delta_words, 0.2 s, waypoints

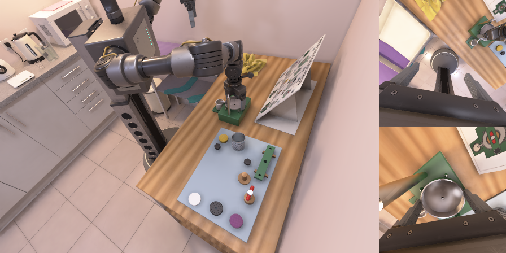R 103 688 705, 1 100 1, 56 0 -83, 100. L -51 353 974, 0 100 0, -7 0 -100, 110. Camera 766, -15 76 64, 98 19 0

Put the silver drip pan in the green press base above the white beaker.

R left 1 down 3 near 3 cw 1 tipleft 1 close 9 L near 3 tipaway 0
